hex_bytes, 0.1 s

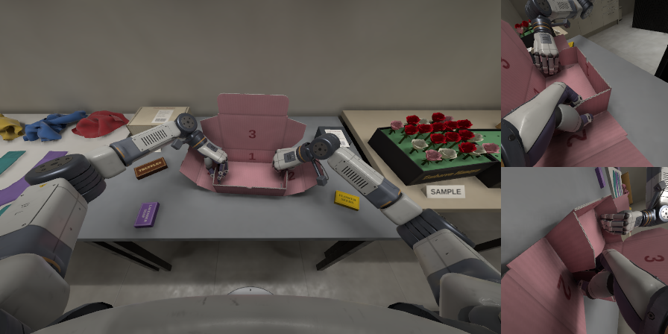R 123 540 447, 0 90 44, -99 5 -9, 0, tips 17 40 124, 21 52 126, 4 49 124, -12 46 121, -28 49 109. L -125 531 396, 0 94 -34, -99 4 11, 0, tips 18 -39 124, 22 -51 126, 4 -50 125, -12 -47 121, -28 -48 109. Base. Head 0 50. Camera 563, 0 76 65, 100 0 0

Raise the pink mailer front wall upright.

800800800800800800FF3800800800800800800800800800800800800800800800800800800800800800FFF800800800800800800800800800800800800800800800800800800800800
